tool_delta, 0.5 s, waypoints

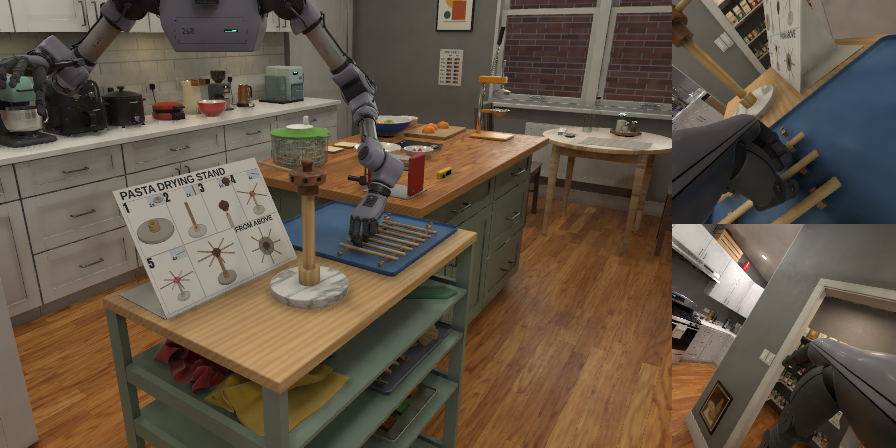R -700 141 1225, 10 78 -62, -9 -61 -79, 96, tips 15 -12 123, 26 105 124, 5 106 125, -16 106 122, -40 102 103. L 74 566 1419, 0 100 0, 61 0 80, 20, tips 15 -29 124, 22 -64 126, 5 -64 125, -11 -40 66, -27 -38 59. Base. Camera 592, 0 34 94, 100 0 0

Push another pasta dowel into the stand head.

R500500500t500500500i500500500r500500500 L500500501500500500490t500496500i499506500m500505500r500500500l500500500
